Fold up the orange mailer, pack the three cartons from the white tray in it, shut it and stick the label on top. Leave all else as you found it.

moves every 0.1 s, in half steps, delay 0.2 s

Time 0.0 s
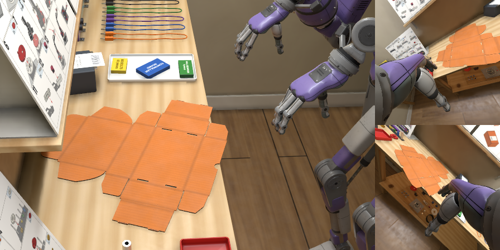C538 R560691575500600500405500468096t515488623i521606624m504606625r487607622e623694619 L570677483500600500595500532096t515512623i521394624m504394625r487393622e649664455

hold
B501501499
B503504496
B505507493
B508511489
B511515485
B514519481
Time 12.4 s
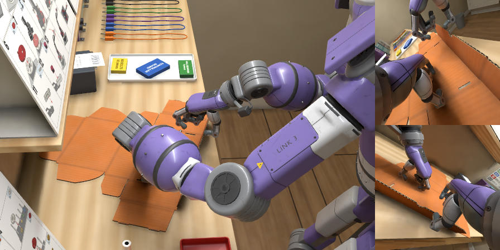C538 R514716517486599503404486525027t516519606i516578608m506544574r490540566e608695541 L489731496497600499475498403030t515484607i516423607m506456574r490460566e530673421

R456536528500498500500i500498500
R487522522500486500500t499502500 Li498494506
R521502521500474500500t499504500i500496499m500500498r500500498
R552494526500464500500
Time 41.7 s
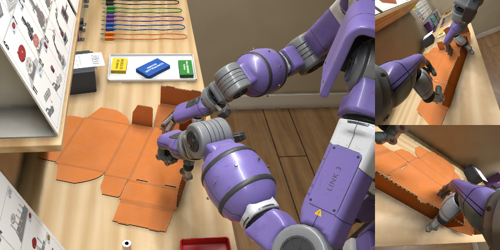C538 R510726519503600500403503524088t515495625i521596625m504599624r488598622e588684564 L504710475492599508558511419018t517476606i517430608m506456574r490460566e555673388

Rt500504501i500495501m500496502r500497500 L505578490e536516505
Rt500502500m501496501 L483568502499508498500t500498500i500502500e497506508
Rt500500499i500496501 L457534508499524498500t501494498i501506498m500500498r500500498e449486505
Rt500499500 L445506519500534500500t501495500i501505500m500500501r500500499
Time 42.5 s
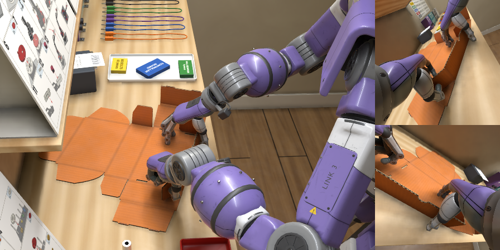C538 R510726519503600499403503524086t515498626i520597625m503600624r488591622e588684564 L497724477493599510550512414012t517473606i518435607m506456574r490460565e554673388

Rt500501500i500499501m501497502r500508500 L517502568502538499500t501485495i501508498m500500497r500500497
Rt500497499i501502500m501499502 L534504558499538498500t500505503i498492505m500500502r500500504
Ri501502500m501498502 L543502547502538499500t503505503i497490505m500501503
Ri501502500 L546504534502536499500i497488505r500500504
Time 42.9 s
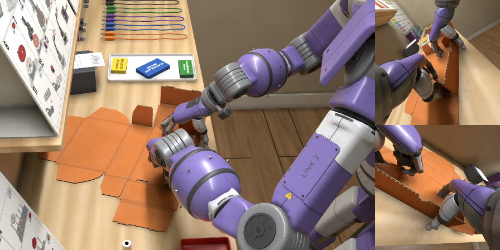C538 R510726519503600499403503524085t515499625i520597625m503600624r488595622e588684564 L498724490496599512524512404003t513468604i519444604m506456570r490460561e543673397

Rm501496503 L540506518500536497500t504502501i499496501m500500502
L513504502499536498500t503504500i500498499
Ri501502500 L475502490499532498500t502503500i500501499
Rm502495503 L454498474500526497500t501506500i500497499
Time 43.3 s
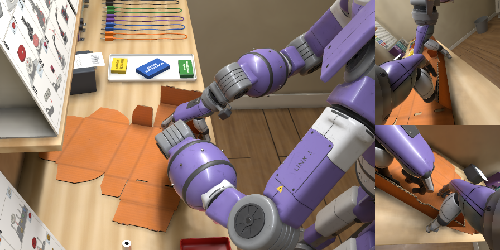C538 R510726519503600500403503524090t515494624i521598625m503601624r488599622e589684564 L507725496500599512496512401013t517473607i517433609m506457574r490460566e539673402

Rm502494504 L453496456502522499500t500503500i500500499
Rt500501501m502494504 L444496451501514502500t498498499i500501499
Ri501502500m502494504 L427496465503504503500t499492498i501506499m500500498r500500499
Rm502494504 L414496474503500503500t500487496i502511497m500500497r500500497
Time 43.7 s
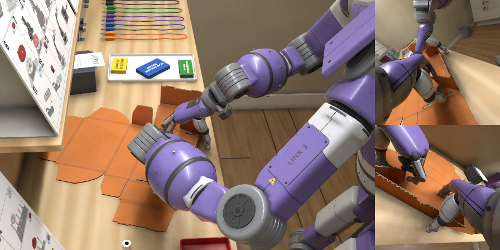C538 R510726519502600500403502524090t515494624i521599626m504600624r488599622e589684564 L499724489503599513478513403019t519478607i517431607m506456574r490460566e534670404

Rt500502500i500499500 L414500474503500503500t501484494i503514494m500500497
Rm501494504 L417502466504498505500t499502501i499498501m500500502r500500501
Ri499499500 L421504460505498506500t499506503i499496503m500500502
Rm501494504 L433514463i498492504m500500502
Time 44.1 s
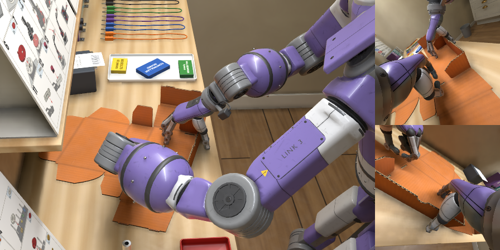C538 R510726519502600500403502524089t515495625i522599626m504599625r488599622e588684564 L482723483501599515477515404000t518463602i520444603m506456571r490460563e529667408

Rm502494503 L454528471501500504500m500500501
L470532481501500504500
Rm502494503 L478528484
Rt500499500 L486518491501498502500
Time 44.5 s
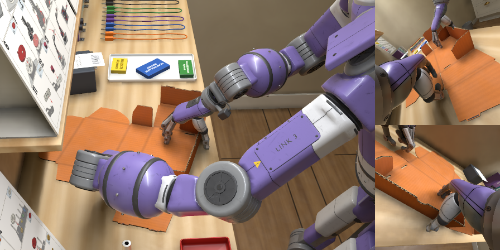C538 R510726519502600500403502524088t515496624i521599626m504599625r488599622e588684564 L470726476497598518477517404010t517471606i518436607m506457574r490460566e525665414

hold
hold
hold
Rt500501500
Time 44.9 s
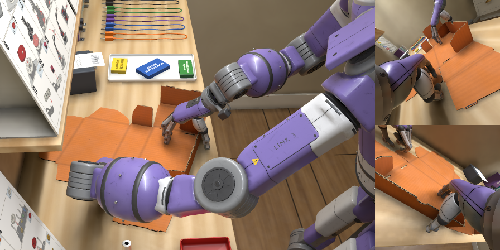C538 R510726519502600500403502524090t515494624i521599626m504599625r488599622e588684564 L467729474496598519478518404010t517471606i518435607m506457574r490460566e525665417

L498504501
L496506501
Rm502493503
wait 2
L498508507
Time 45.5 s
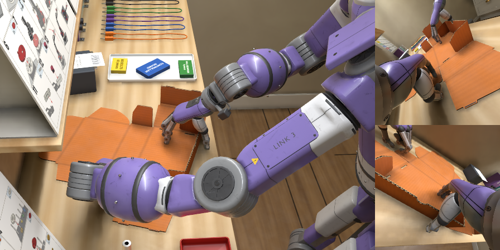C538 R510726519502600500403502524089t515495624i521599626m504599625r488599622e588684564 L467730474496598519478518404010t517471606i518435607m506457574r490460566e524665417

L498514513503502500500
R516538497494494481500 L498510513
R519542497493490480500 L499504508500500500500
R519544497m502493503 L502504511
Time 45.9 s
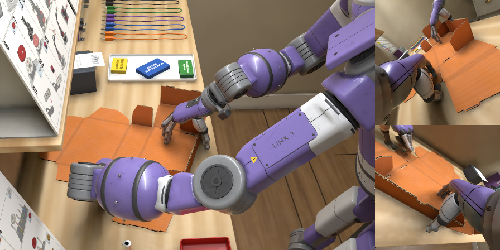C538 R510726519502600500403502524089t515495624i521599626m504599625r488599622e588684564 L467731476496598520477519405010t518471606i518435607m506457574r490460566e524666419

Rm502492503 L501504513
Rm503492503 L500502516
L500502516503500497500t500499500
Rt500501501m504491504 L501496513515500495500
